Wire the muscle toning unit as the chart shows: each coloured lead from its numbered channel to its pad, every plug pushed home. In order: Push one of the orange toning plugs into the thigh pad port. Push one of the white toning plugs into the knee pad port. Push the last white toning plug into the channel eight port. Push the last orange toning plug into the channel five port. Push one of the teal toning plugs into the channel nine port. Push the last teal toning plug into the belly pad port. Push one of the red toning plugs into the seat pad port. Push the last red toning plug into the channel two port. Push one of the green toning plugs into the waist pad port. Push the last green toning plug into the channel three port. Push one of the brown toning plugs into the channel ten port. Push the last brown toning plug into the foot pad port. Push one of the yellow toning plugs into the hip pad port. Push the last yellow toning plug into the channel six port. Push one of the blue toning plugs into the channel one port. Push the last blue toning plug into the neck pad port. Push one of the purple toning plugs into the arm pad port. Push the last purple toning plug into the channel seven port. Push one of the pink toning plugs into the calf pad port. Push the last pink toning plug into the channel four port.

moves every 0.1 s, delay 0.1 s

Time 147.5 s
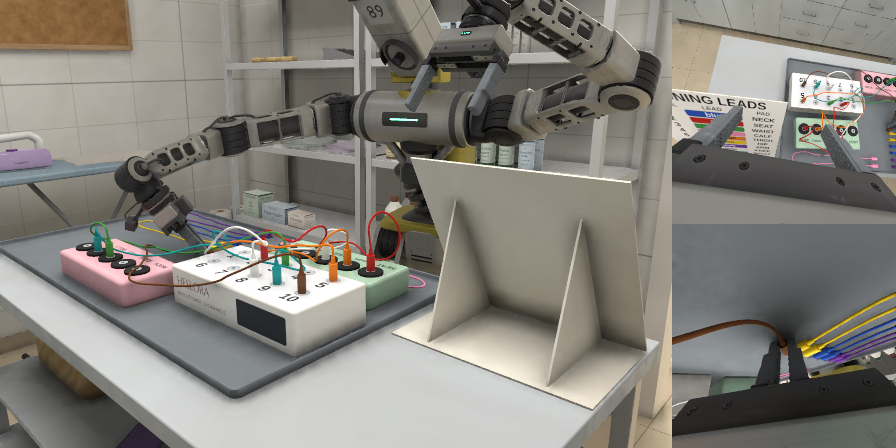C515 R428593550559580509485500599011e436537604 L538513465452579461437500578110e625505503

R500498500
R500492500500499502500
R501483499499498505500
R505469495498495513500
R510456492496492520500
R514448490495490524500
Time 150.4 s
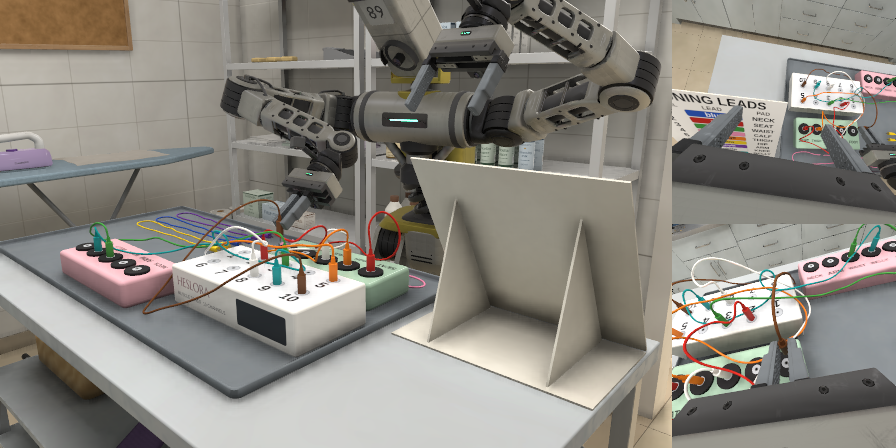C515 R473570516444557441428500569012e447513586 L538513465452579461437500578110e625505503

R505503501501500499500
R509506502502500499500
R508507502
R503506501
R500507500
R500509500
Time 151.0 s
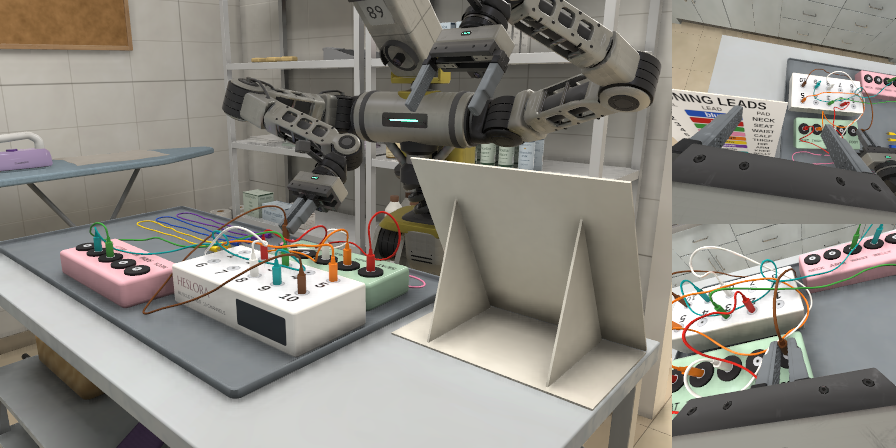C515 R475572516444559442428500569012e449514584 L538513465452579461437500578110e625505503

R500511500
R500513501501500499500e501503498
R500513501502499498500
R500513502503499498500
R501514502
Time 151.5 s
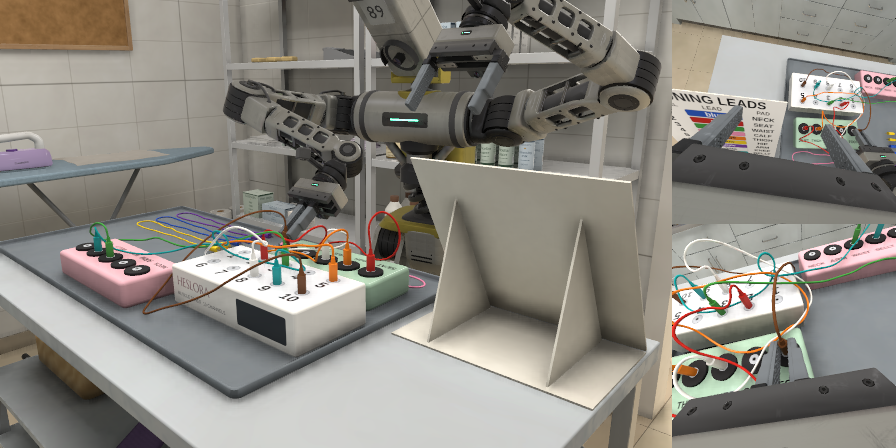C515 R475575516444558441428500569011e449516583 L538513466452579461437500578110e625505503

R501510503503500498500
R501506502502500498500
R500501500501500499500
R500499500
R500497500
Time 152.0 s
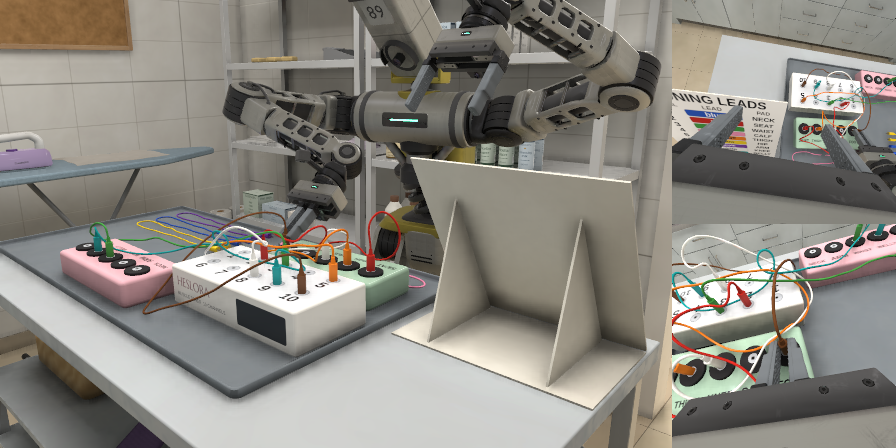C515 R475576516444559441427500569012e449516583 L538514465452579461437500578110e625505503

hold
hold
R500503501500500500500
R501507502501500500500
R501510503502500499500
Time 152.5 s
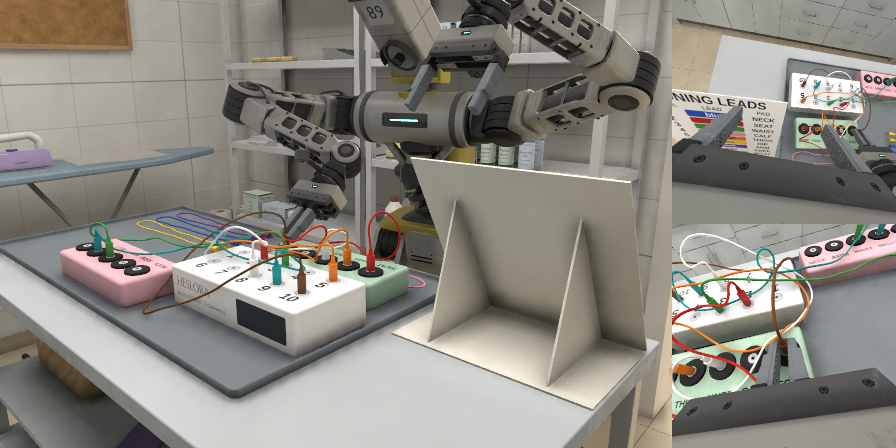C515 R475576516445559441427500569012e449516583 L538513466452579461437500578110e625505503

hold
R501506502502500499500
R500502500501500500510
R500501500501500500509
hold
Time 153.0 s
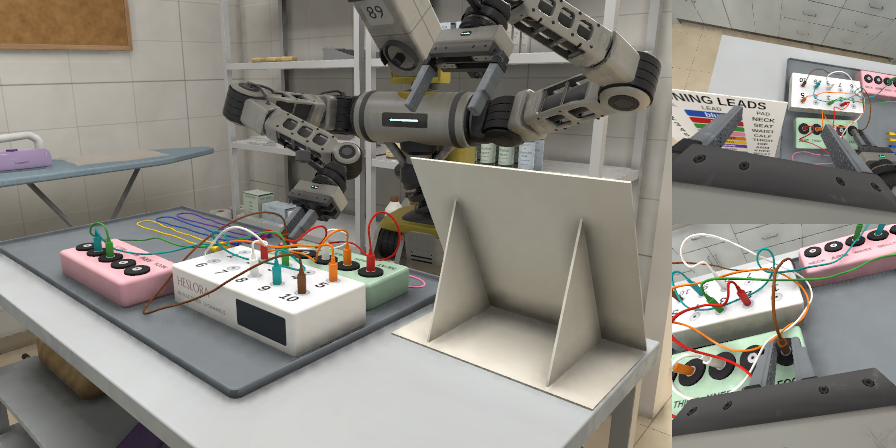C515 R475577516444559441427500569021e449517583 L538514465452579461437500578110e625505503

R500500500500500499500
R501499501
R505494506
R509487510501501500500
R508478513503506497500
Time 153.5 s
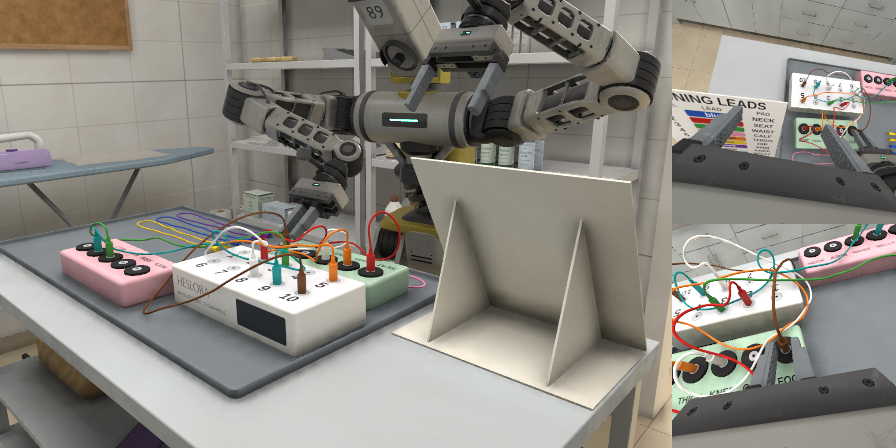C515 R477575518445559441427500569021e449516583 L538513465452579461437500578110e625505503

R504471514505512494500e502482502
R495465512508518490500e502480504
R489463511509522487500e501481506
R482470514509524485500e498476513
R477478518508524485500e496475518
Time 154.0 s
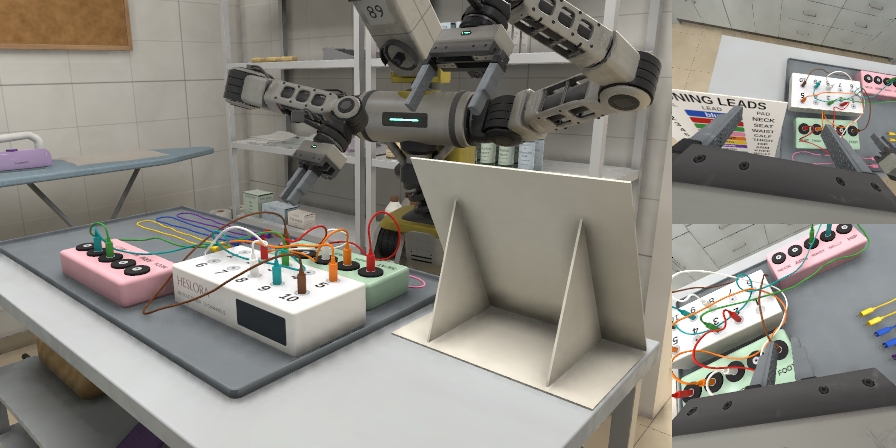C515 R476560524442572462446501584021e449508585 L538513465452579461437500578110e625505503

R472484521506524484500e491481523
R471489522505524484500e486493525
R469493524503524483500e483502527
R467495525502523483500
R466498526500523483500
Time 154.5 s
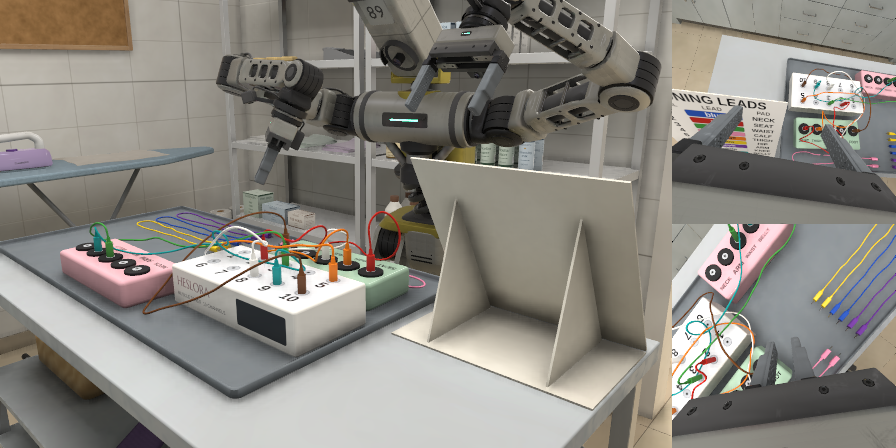C515 R460551536460591496492500600021e444501597 L538514465452579461437500578110e625505503

R466502526499524484500
R466504526497524484500
R466505525496524484500
R468509524494524484500
R471515522493523485500
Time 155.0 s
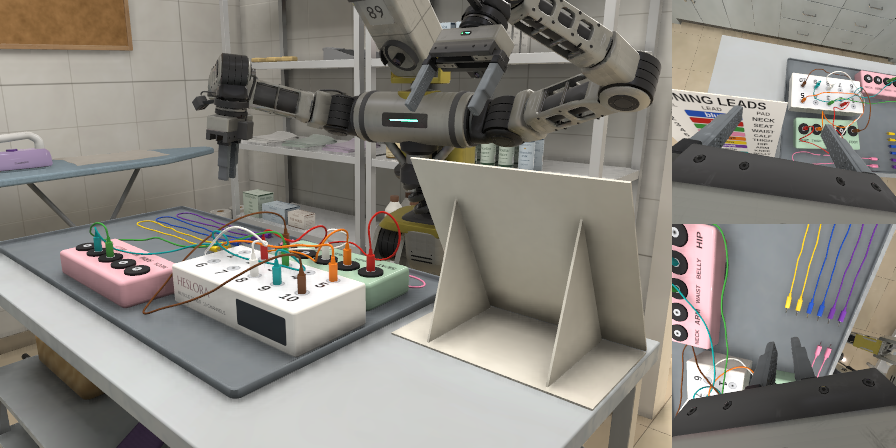C515 R441553549490599503535500594021e434507615 L538513465452579461437500578110e625505503

R475523519492523486500
R481529515491523487500
R488527510492518490500
R494520505495512493500
R498511501497506497500
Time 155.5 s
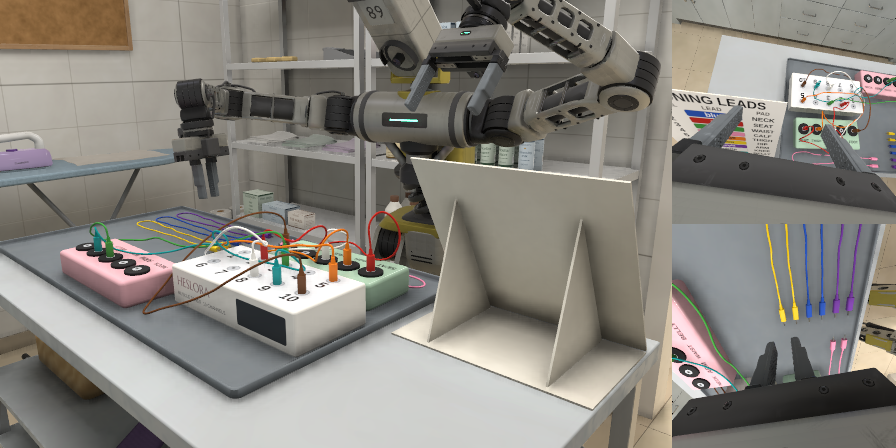C515 R431564557511599490566500575021e430518634 L538513466452579461437500578110e625505503

hold
R500500500500500500500
hold
hold
hold
R500514500495500495496
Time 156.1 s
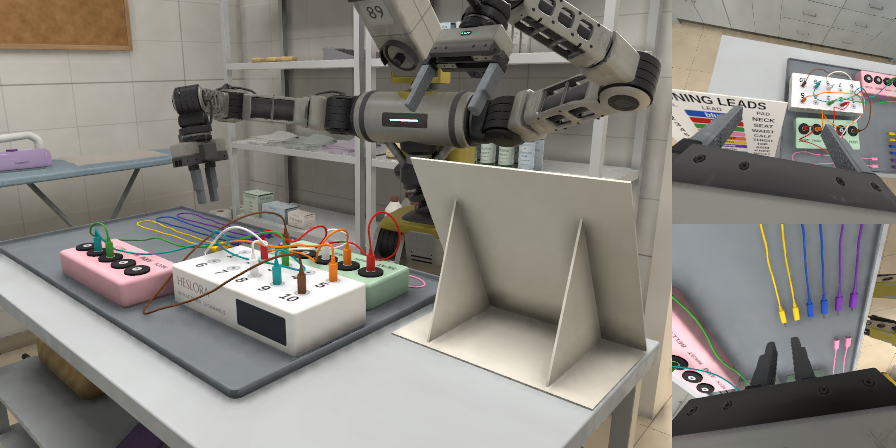C515 R431567557514598487570500572021e430520636 L538513465452579461437500578110e625505503

R500528500489499489500
R500534502486499486500
R500532501486500487500
R500532500486500487500
R500532500487500488500
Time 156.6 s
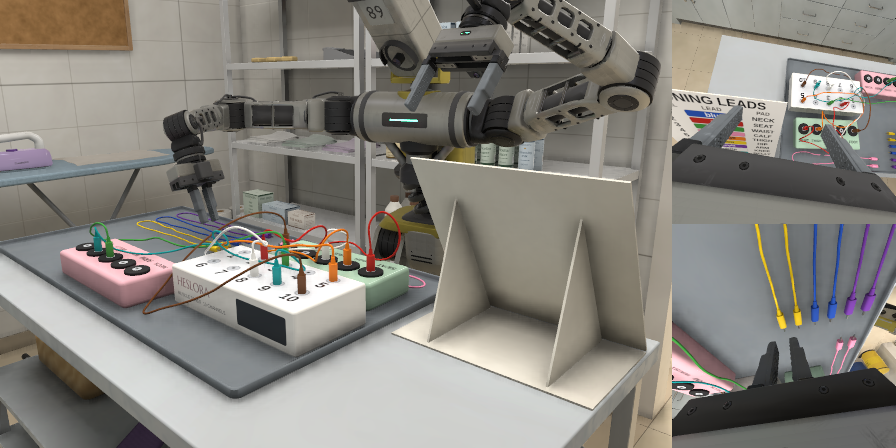C515 R431578557529592473569500572017e430527644 L538513466452579461437500578110e625505503

R500528501492500492500
R500521500
R501512499
R500507500
hold
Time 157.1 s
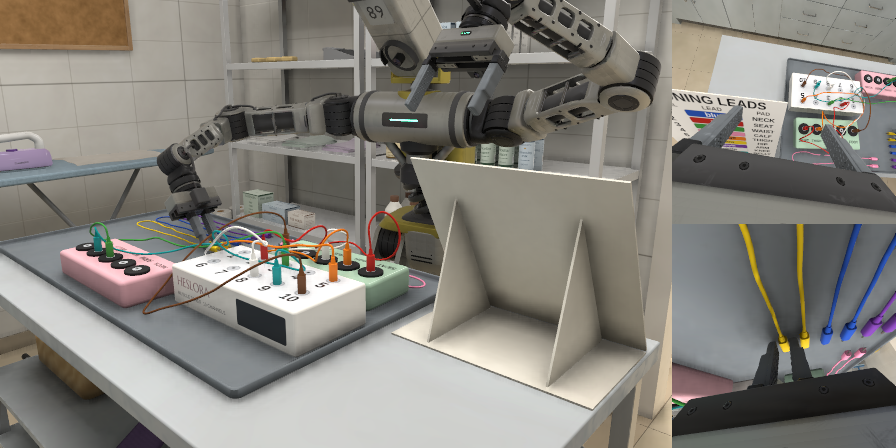C515 R431592557541582460569500572017e431533646 L538513465452579461437500578110e625505503

R500501500500500500483
hold
hold
hold
R500499500
R500492500502498501500
